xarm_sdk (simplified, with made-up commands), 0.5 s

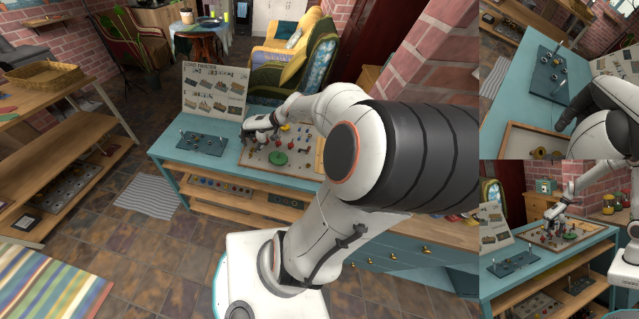R 536 42 87, 3 4 -100, 63 78 6, 23, tips 21 35 177, 22 98 179, 9 61 105, -14 57 94, -31 56 85. Base. Head -6 51. Camera 16 149 645, 62 -6 -78, -10 -100 0
arm.set_servo_cartesian([536.2, 42.2, 87.0, 176.8, 0.0, 141.0])
arm.set_gripper_position(146)
arm.move_thumb(21.1, 35.0, 176.8)
arm.move_index(21.6, 98.2, 178.6)
arm.move_middle(8.8, 61.4, 105.1)
arm.move_ring(-13.9, 57.2, 94.0)
arm.move_little(-30.6, 55.7, 84.8)
base.move(0.0, 0.0, 0.0)
head.move(-5.7, 51.3)

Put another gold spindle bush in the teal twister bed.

arm.set_servo_cartesian([535.0, 39.6, 61.5, 177.3, 0.1, 140.8])
arm.set_gripper_position(143)
arm.move_thumb(21.2, 34.9, 176.8)
arm.move_index(21.4, 97.8, 178.5)
arm.move_middle(8.7, 61.6, 105.4)
arm.move_ring(-14.0, 58.0, 93.5)
arm.move_little(-30.3, 55.8, 84.8)
head.move(-5.8, 51.3)
